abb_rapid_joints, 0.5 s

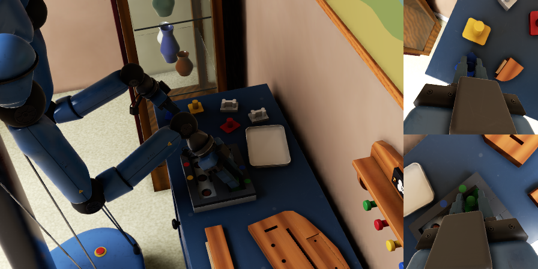R joints -16 7 110 -25 -88 39, 567 -175 55, 54 -29 -79, -48 -88 0, 31. L joints -5 -13 129 -11 -85 19, 452 226 32, 52 15 -84, 27 -96 0, 18. Torso joints 614. Base. Camera 336 -1272 1198, 10 75 -65, 98 -20 -8
T_ROB_R: MoveAbsJ [-16.1,7.0,109.5,-25.5,-87.8,38.8], vmax, fine, tool0;
T_ROB_R: g_MoveTo 31.1;
T_ROB_L: MoveAbsJ [-4.9,-13.0,128.6,-11.0,-84.7,18.8], vmax, fine, tool0;
T_ROB_L: g_MoveTo 18.3;
Set_torso [614.4];
Set_base [0.0,0.0,0.0];

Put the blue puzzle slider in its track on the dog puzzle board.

T_ROB_R: MoveAbsJ [-16.0,7.6,111.1,-25.4,-89.6,37.9], vmax, fine, tool0;
T_ROB_L: MoveAbsJ [-4.9,-12.2,130.3,-10.9,-87.1,18.3], vmax, fine, tool0;
T_ROB_L: g_MoveTo 0.0;
